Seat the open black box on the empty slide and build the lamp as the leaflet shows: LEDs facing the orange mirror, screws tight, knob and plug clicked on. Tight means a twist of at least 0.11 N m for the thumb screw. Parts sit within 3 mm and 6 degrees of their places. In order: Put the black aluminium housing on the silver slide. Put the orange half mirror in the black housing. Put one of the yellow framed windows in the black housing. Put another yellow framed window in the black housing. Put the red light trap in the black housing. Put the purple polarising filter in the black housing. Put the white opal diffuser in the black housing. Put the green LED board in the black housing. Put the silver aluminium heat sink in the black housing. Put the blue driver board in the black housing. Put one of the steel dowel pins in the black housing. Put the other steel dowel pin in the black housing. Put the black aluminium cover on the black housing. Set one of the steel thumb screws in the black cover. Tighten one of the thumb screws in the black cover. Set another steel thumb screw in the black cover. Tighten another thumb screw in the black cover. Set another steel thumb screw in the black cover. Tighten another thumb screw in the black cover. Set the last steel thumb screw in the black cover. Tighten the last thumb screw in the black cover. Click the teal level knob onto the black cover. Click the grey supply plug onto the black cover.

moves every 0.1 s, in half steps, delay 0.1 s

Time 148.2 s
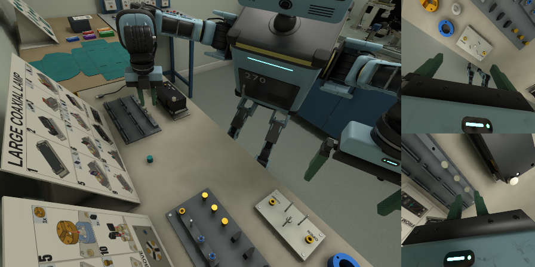C544 R462608389500600501598500520027e448558465 L570578292500600500415500553110e632547330

R498524501e499502503
R503510501500500500500
R502500499
hold
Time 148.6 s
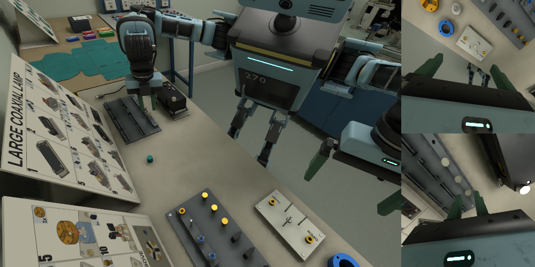C544 R461612389500600500597500525027e448560466 L570578292500600500415500553110e632547330

hold
hold
R498512501
R498526501
R498528501
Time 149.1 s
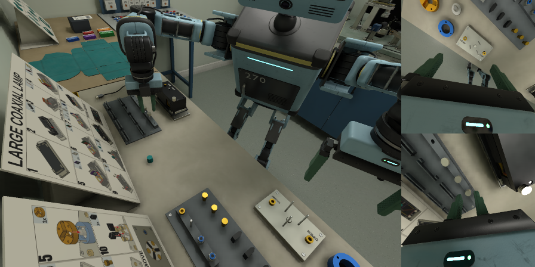C544 R461614389500600500597500525027e448560466 L570578292500600500415500553110e632547330

R500522500
R500516500
R500512500498500501473
hold
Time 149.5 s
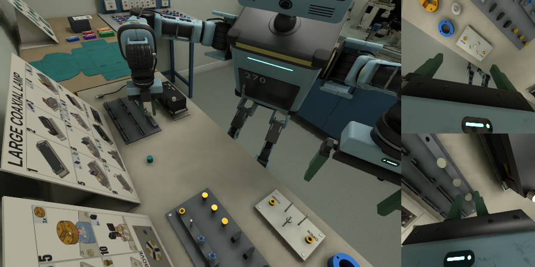C544 R461618389500600500597500525027e448563466 L570578292500600500415500553110e632547330

hold
hold
R500496500
R500474500
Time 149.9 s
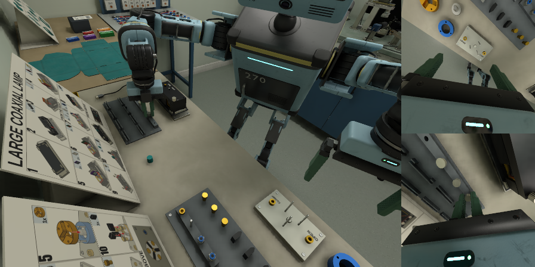C544 R461619389500600500597500525013e448563466 L570578292500600500415500553110e632547330

R500446500
R501414502
R503400505502494499500e508460498
R505420518502466499500e505470509
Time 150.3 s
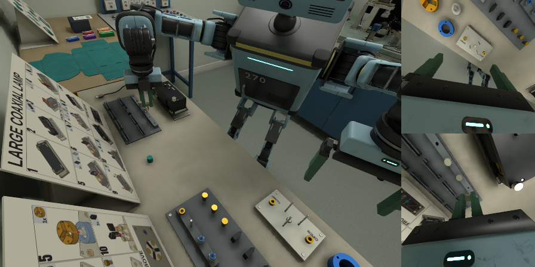C544 R461605390500600499597501525013e448559466 L570578292500600500415500553110e632547330

R509456532500436500500e501486525
R511484544500416500500
R514494549502408499500
R515498551502404499500
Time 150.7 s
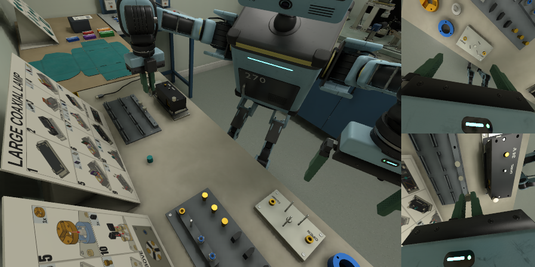C544 R463596397500600499573501568013e448556471 L570578292500600500415500553110e632547330

R514498549502402499500
R514496549502404499500e500508539
R514496549503404501500e501506541
R514496549501404502500e502508543
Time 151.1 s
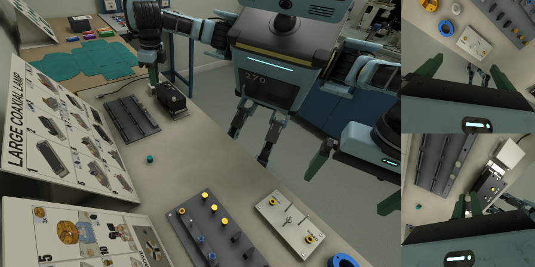C544 R466596408500600500510500599013e448559480 L570578292500600500415500553110e632547330

R517498550502404499500e502512543
R517498550502402499500e503512542
R514496549502402499500
R514496549502404499500
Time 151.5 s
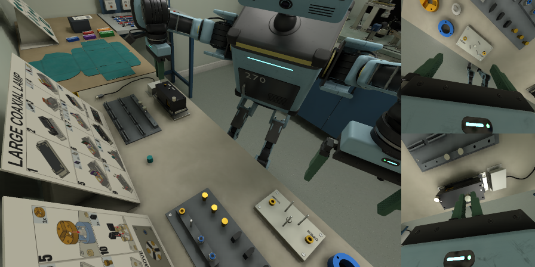C544 R470595419500600499441500581013e448561489 L570578292500600500415500553110e632547330

R514498549502406499500
R512508546500412500500
R512516537500424500500
R507522521503454501500
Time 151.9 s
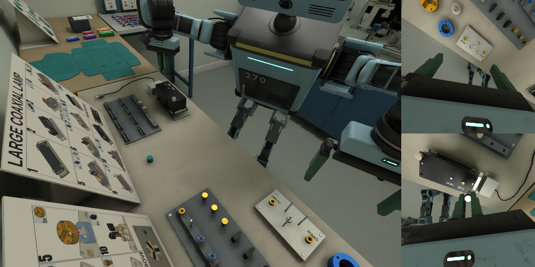C544 R472595428500600499406500533013e450565498 L570578292500600500415500553110e632547330

R502524508
R500516500
hold
R500500500
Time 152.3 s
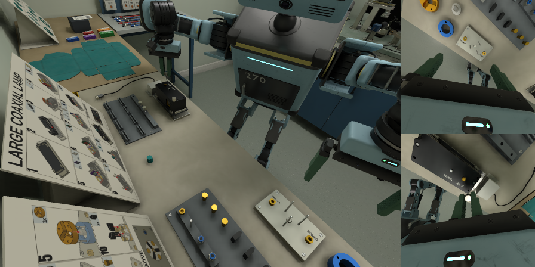C544 R473599431500600500401500514013e450567501 L570578292500600500415500553110e632547330

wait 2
R499504498499466498500
R497508499498436497500
R498506501499452498500
hold
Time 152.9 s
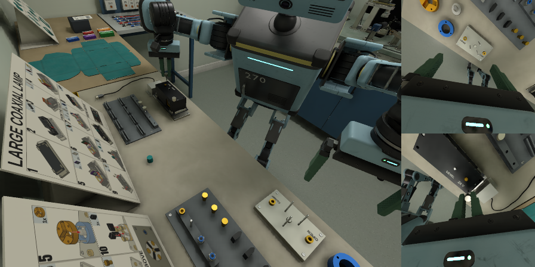C544 R473600430501600499400501490013e450567502 L570578292500600500415500553110e632547330

R500500500500498500500
hold
hold
R500508500
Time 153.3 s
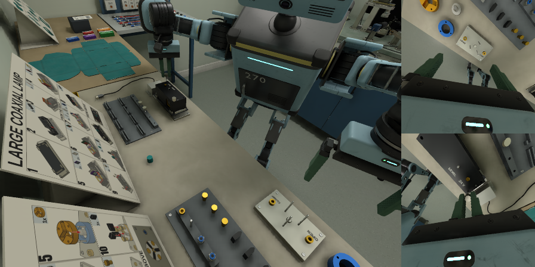C544 R473601431501600499401501483013e451568502 L570578292500600500415500553110e632547330

R500516500503500501500
R501522502
R500524500
R500518500
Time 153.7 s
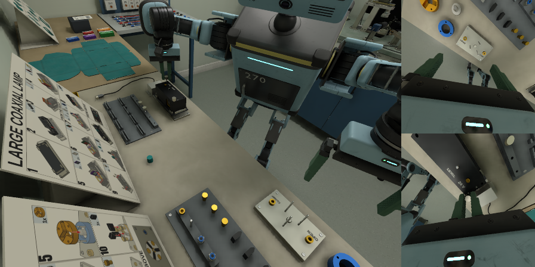C544 R473604431501600501401501483013e450568502 L570578292500600500415500553110e632547330

R500510500
hold
hold
R501504502500546500500e502494503 Le500500500
R501504502500594500500
